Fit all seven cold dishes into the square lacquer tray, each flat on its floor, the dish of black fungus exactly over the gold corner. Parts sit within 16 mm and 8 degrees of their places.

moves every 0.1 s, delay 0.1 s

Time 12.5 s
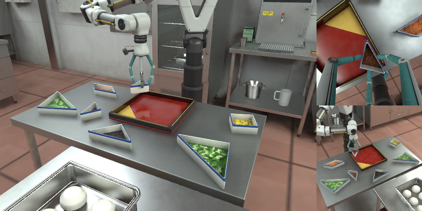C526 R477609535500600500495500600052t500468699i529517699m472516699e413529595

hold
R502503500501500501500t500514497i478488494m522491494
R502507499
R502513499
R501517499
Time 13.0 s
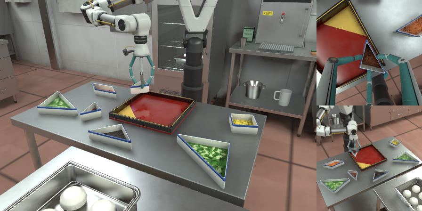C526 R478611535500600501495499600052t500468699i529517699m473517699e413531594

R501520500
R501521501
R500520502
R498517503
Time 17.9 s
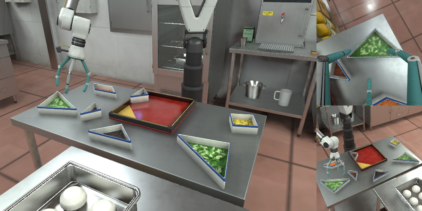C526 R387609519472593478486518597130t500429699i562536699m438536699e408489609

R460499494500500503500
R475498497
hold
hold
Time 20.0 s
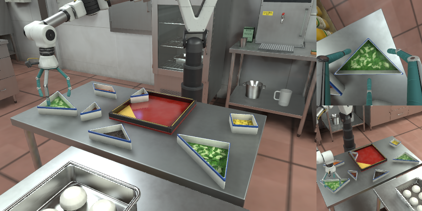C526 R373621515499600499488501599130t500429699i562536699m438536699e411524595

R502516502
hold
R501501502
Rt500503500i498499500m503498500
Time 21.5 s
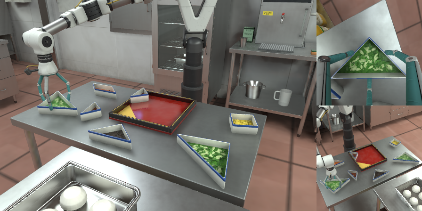C526 R373623515500600500488500599110t500440699i553531700m446532700e412526593

R511453502500499500500
R527452503
R545459504500498500500
R560473505500496499500
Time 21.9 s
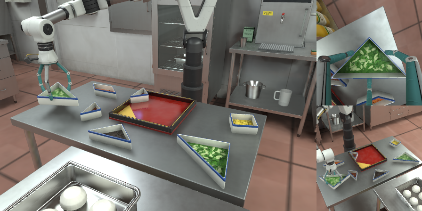C526 R380609515499600500487500599110t500440699i553531700m446532700e409516599

R568485506500494499500
R571493505500493499500i467483496m534479496
R572496505500493499500
R571497505500492499500
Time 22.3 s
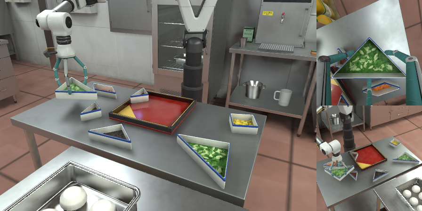C526 R402606517499600500480500598110t500440699i553531700m446532699e407508603

R571498505501492499500
R571498505501492499500
R571498505500492499500
R571497505500492499500
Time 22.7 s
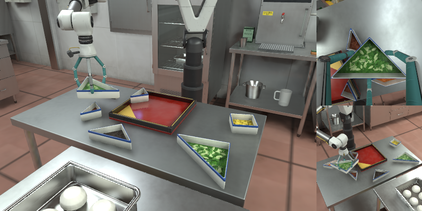C526 R425606518500600500471500596110t500440699i553531700m446532699e408509603

R571497505500492499500
R571497505500492499500
R571498505500492499500
R571498505500492499500
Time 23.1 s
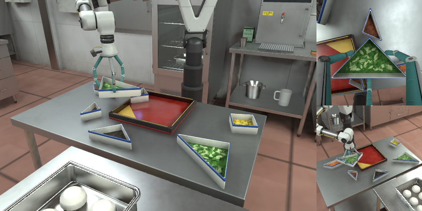C526 R448606520500600499462500593110t500440699i553531700m446532699e409518599

R571498505501492500500
R571498504501492500500
R571498504501492500500
R571498505500492499500
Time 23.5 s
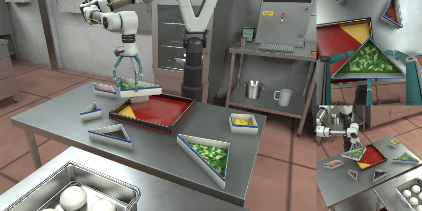C526 R471606521500600500454500589110t500440699i553531700m446532699e415532589

R570498505500492499500
R568499505500493500500
R563501504500495500500
R552505504
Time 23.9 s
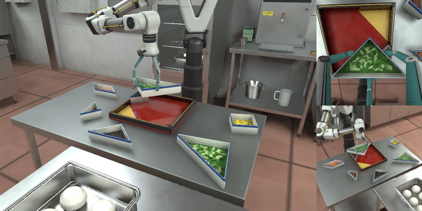C526 R493606523500600500447500585110t500440699i553531700m446532699e425545577

R539508503i467484497
R523507503
hold
hold
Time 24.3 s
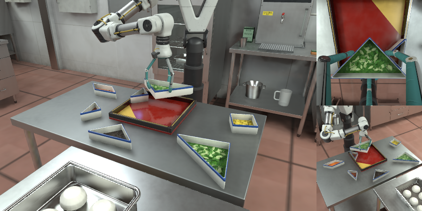C526 R503609524500600500446500584110t500440699i553532700m445532699e431550573

hold
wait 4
R500499501
hold
hold
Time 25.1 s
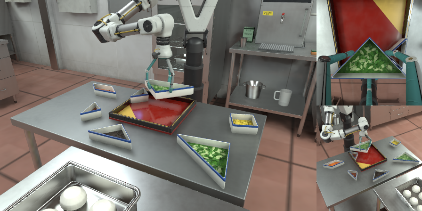C526 R503609524500600500446500584110t500440699i553532700m445532699e430550573

hold
hold
R503500500500499501500
R503503499
R503507499
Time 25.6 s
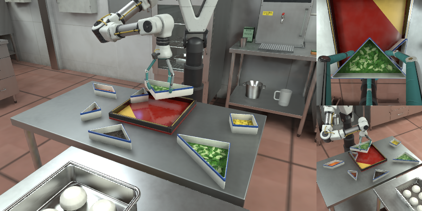C526 R503610524500600500446500584110t500440699i553532700m445532699e431551572

R502510500
R500512501
R499513501
R499513501
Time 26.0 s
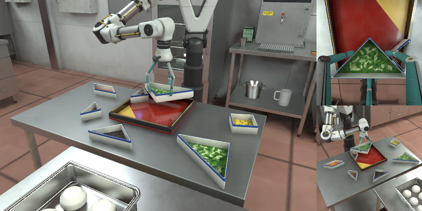C526 R503614523500600500446500584110t500440699i553532700m445532699e431552573

R500514501
R500513502
R500512503
R499510504
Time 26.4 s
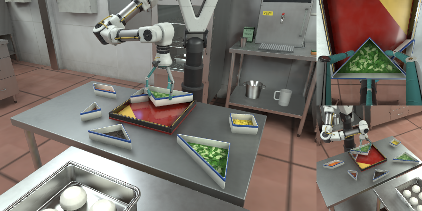C526 R503619523500600500446500584110t500440699i553532700m445532699e431553575

R499507504t499525499m535480497
R499505504
R500503502t499524499
hold
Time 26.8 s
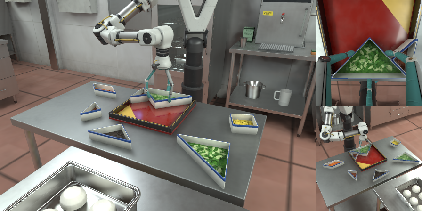C526 R502622524500600500446500584110t500440699i553532700m445532700e431553576

Rt499524499i468482497m536480496
hold
Rt499524499
Rt499524499i468483497
Rt499524499m536479496
R501500501t499512500i484491500m519489500
Rt500499500i500500501m500500501
Ri501500500m499500500
Rt500499500i501501500m499501500
Rt500499500i501501500m499501500
Rt500498500i502501500m498501500
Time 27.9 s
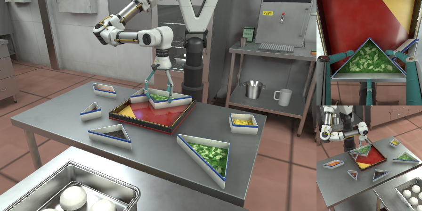C526 R502622524500600500446500584116t500437699i556534700m443534700e431553576

Rt500492500i505502500m495503500
Rm496502500
Rt500496500i502500499m499500499
hold
R501491501m501499500
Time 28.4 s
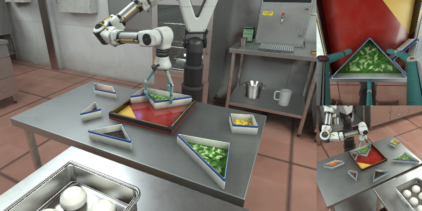C526 R502622524500600500446500584125t500430699i559534699m440535699e431553576

R502479501
R509470496498503500500t500498500i503501500m498501500
R521469489495509500500m498501500
R533475483492514499500
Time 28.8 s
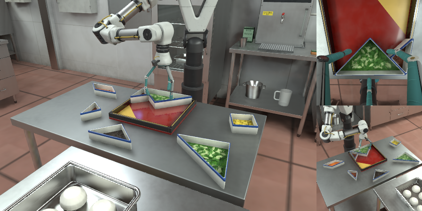C526 R504615523500600498448502586128t500429699i561535699m439536699e432553573

R540483479490518498500
R542490478488520496500
R542494477488521495500
R541497478488521493500
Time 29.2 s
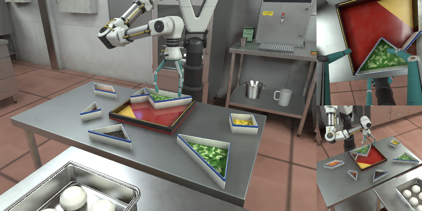C526 R517611515502599486468514594129t500429699i562535699m438536699e441559567

R540498478488521492500
R540499478489521491500
R541499477490521490500
R541500477493519490500
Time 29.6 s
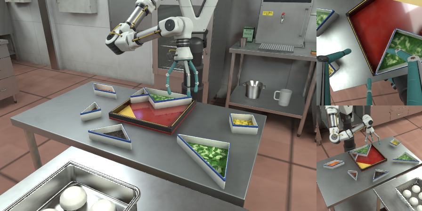C526 R531610506506596473494527596129t500429699i562535699m438536699e450565564

R539500477496514492500
R531499482498509494500e521506487
hold
R508499496
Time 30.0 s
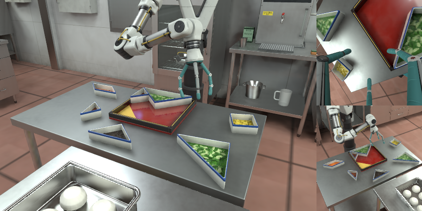C526 R542610499510595469509530595129t500429699i562535699m438536699e459569560

hold
R501499501500500500500
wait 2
B500501500
B503506499
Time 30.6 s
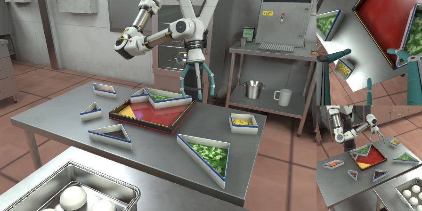C526 R542610499510594469509530595129t500429699i562535699m438536699e459569560

B509517496
B516531493
B521542490
B525550489
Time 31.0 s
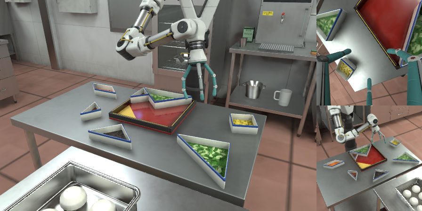C526 R548611495510594469511530595130t500429699i562535699m438536699e470569555

B528555488
B529557487
B529555487
B526550488
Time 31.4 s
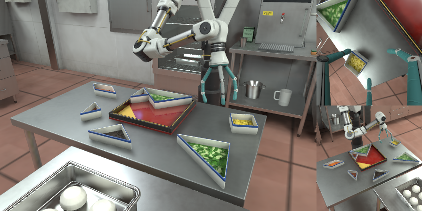C526 R569610483508594468514530594130t500429699i562535699m438536699e491569546

B523543490
B518533493
B512522495
B505510498
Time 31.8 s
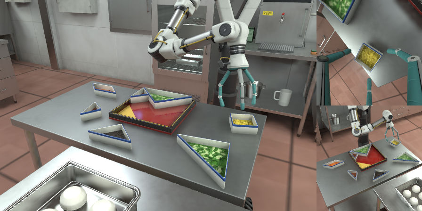C526 R582610473507595468516530594130t500429699i562535699m438536699e503569540

hold
hold
hold
hold
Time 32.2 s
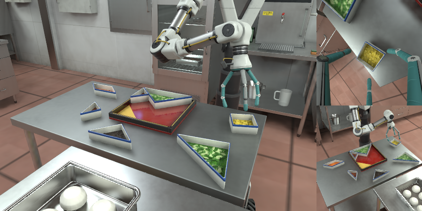C526 R582610473508594468517530594130t500429699i562535699m438536699e503569540

hold
hold
hold
hold
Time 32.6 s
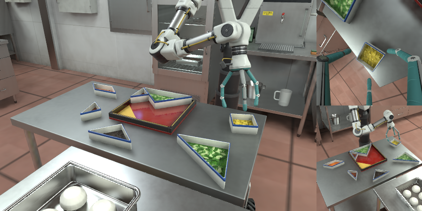C526 R582610473508594468516530594130t500429699i562535699m438536699e504569539

hold
hold
R503506497506500501500e503494488
R505512493512500503500e508487476
R507517489518500504500e514482465
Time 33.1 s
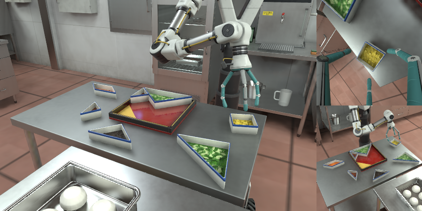C526 R583612472507595471516528595130t500429699i562535699m438536699e505567536

R506518489520500505500e518480463
R506520491519500505500e521485468
R505521492517500504500
R503522495512500503500
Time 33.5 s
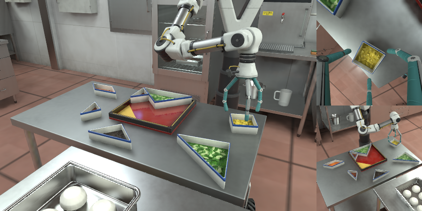C526 R584619470502600492515507599130t500429699i562535699m438536699e512562525

R502520498
R501514501
hold
R501502501
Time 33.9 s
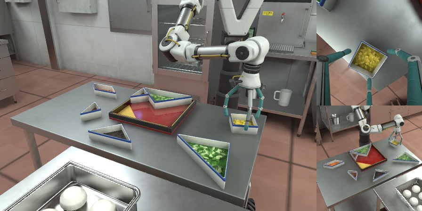C526 R584625470500600501515499599130t500429699i562535699m438536699e515563524

Rt500504500i497499500m502498500
Rt500510500i492496500m507495500
Rt500513500i489494500m510494500
Rt500513500i489494500m511494500
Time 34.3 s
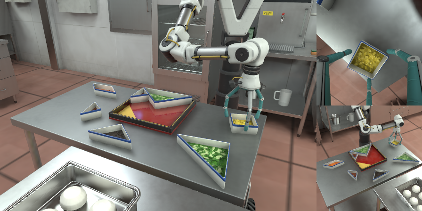C526 R584625470500600500515500599117t500436699i556532699m443533699e515563524

Rt500506500i491495500m502499500
Rt500504500i494497500m506497500
Rt500512500i484491500m516491500
Rt500520499i475485498m527485498
R501497500t500521499i472484498m529484498
R501490500
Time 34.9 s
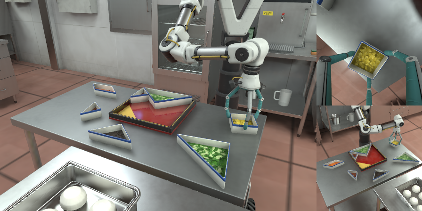C526 R584625470500600500515500599105t500444699i552530699m447530699e515563524

R501480501e494489493
R498466502e488480488
R493456504e480470486
R479454509500502500500e468466493
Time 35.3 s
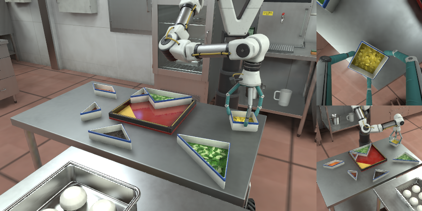C526 R584619470500600500515500599105t500444699i551529699m447530699e512558521

R463460516500506500500e454462503
R450473522500511500500e446470519
R442485524500515500500i472486498m529485498e445479531
R439494526501519500500
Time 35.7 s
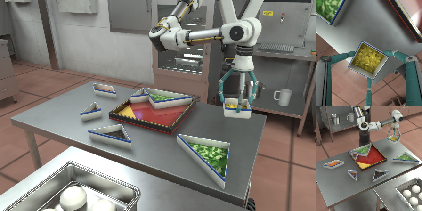C526 R572607474500600499523501597105t500444699i551529699m447530699e496548525

R438497525501521500500
R438498526501522500500
R438498526501522500500
R438498526500522500500
